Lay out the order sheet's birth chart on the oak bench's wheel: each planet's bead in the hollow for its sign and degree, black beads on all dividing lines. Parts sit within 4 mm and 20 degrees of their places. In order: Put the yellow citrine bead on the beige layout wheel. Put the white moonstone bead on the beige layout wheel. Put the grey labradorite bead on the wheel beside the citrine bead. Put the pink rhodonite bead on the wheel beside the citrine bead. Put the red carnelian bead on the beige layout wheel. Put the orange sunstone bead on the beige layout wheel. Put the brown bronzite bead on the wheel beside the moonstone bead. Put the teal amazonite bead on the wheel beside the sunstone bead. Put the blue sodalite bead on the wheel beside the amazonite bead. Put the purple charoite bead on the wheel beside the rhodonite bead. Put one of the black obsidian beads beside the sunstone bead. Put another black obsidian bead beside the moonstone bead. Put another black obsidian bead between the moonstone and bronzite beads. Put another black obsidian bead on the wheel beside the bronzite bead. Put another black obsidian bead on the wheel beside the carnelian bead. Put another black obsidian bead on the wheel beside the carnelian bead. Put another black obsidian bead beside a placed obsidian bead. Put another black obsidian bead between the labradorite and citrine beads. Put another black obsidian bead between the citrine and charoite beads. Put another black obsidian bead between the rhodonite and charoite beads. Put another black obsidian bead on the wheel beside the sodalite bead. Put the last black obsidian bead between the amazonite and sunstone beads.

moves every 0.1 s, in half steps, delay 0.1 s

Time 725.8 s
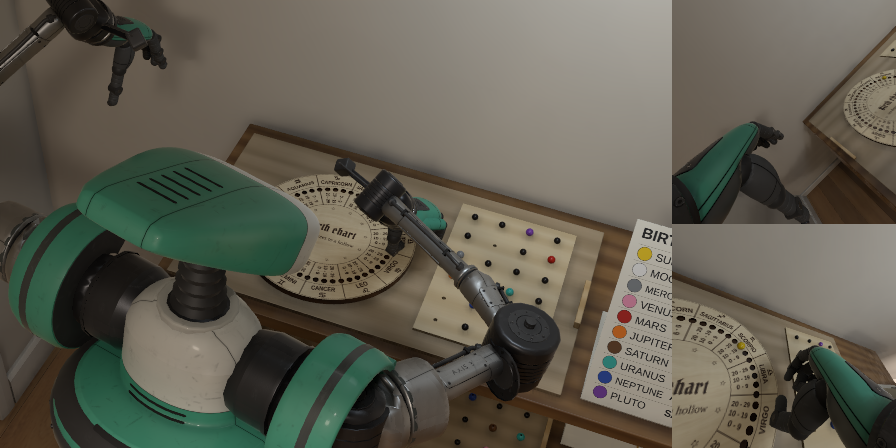C546 R551843566500600499576501565012t517527607i518566608m506544574r490541566l478539560e577795476 L435782597500600500445500416096t515512623i521394624m504394625r487393622l472396602e362778537

R586508504
R566510503
R543510502
R524508500
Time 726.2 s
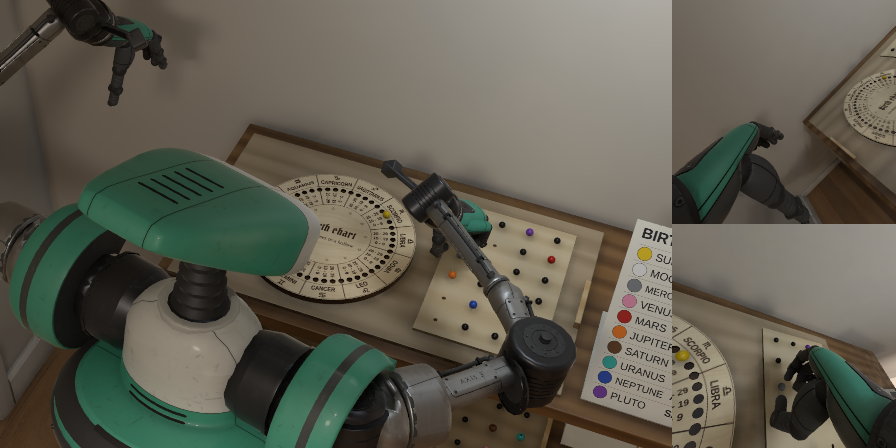C546 R569845567500600500577500564012t517527607i518566608m506544574r490541566l478539560e581795470 L435782597499600500445500416096t515512623i521394624m504394625r487393622l472396602e362779537

R513502501
hold
R502500499
hold
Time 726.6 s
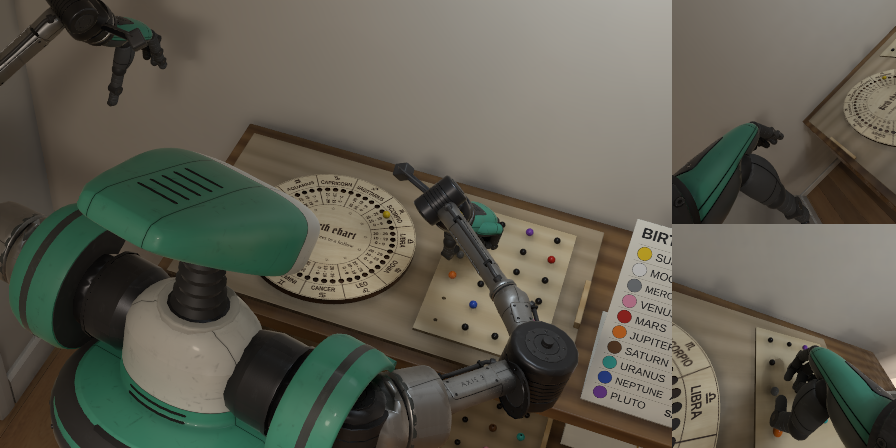C546 R573846567500600500577500564012t517527607i518566608m506544574r490541566l478539560e581795469 L435782597499600500445500416096t515512623i521394624m504394625r487393622l472396602e362779537

hold
hold
R498508501
R497518502
R497526502
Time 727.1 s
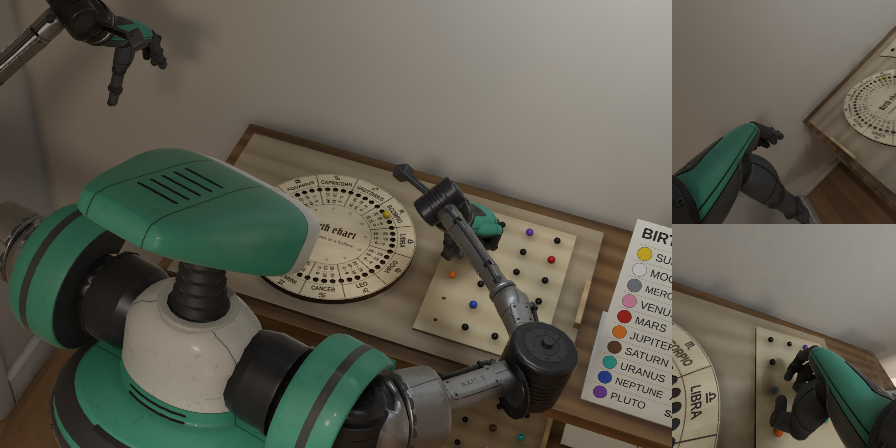C546 R573847567500600500577500564012t517527607i518566608m506544574r490541566l478539560e581795469 L435782597499600500445500416096t515512623i521394624m504394625r487393622l472396602e362779537

R498528501t500503500i500497500
R499522498t500505500i500494500
R499512498
Ri501494500
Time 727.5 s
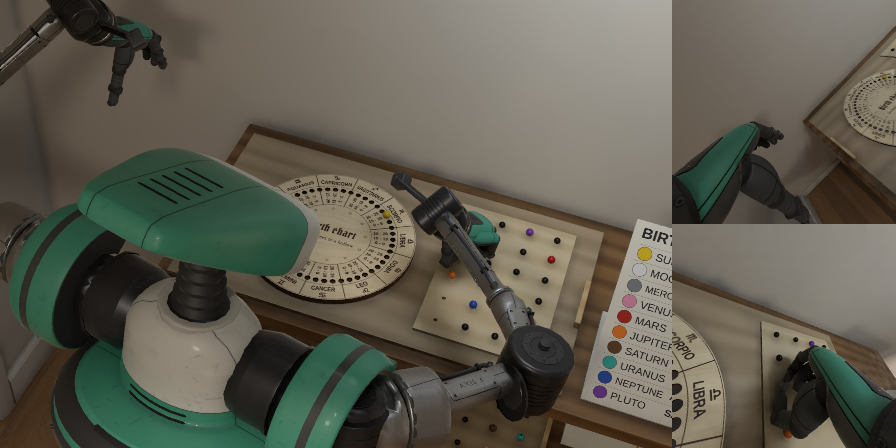C546 R572852567500600500577500564007t517531607i518562608m506544574r490541566l478539560e580798469 L435782597499600500445500416096t515512623i521394624m504394625r487393622l472396602e362779537

Rt500502500i501494500
R500500500i501494500
Rt500502500i500500499
Rt500500499i500498498l501501499
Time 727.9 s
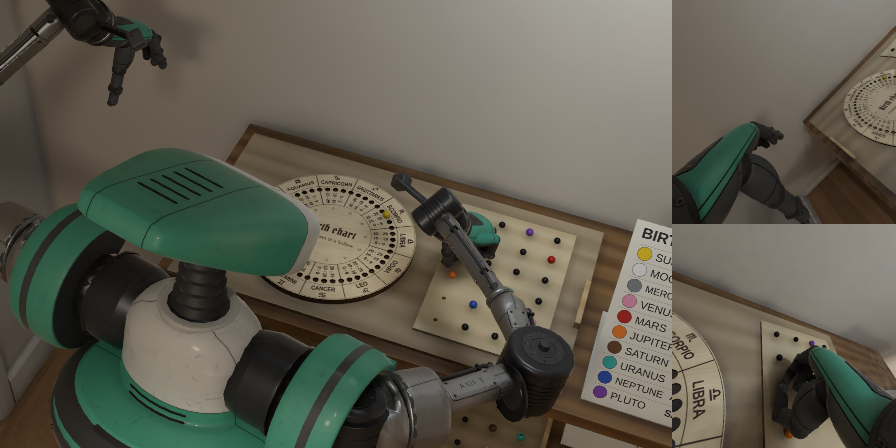C546 R572852567500600500577500564003t517532607i519558609m506544574r490541566l478539560e580798469 L435782597499600500445500416096t515512623i521394624m504394625r487393622l472396602e362779537

Rt500502498i500497497m500500497r500500497l501501498
Rl501500497
Ri501496499m500500497r500500497l500500497
Rm500500497r500500497
